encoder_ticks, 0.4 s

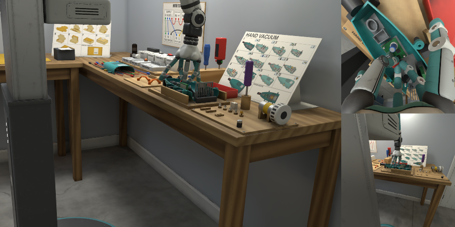R joints 0 49 108 3 29 84, 519 9 917, -11 2 -99, 8 -100 -3, 4, tips 0 -10 147, 97 -31 141, 6 8 147, -7 8 147, -95 -31 143. Torso joints 856. Base. Camera -221 -1229 1179, 46 84 -27, 88 -47 4
2044,2606,3277,2078,2381,2999,4,0,-10,147,97,-31,141,6,8,147,-7,8,147,-95,-31,143,856,0,0,2048

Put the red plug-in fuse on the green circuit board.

2044,2585,3286,2076,2394,3000,0,0,-4,143,94,-30,142,1,2,143,-3,3,144,-94,-31,143,856,0,0,2048
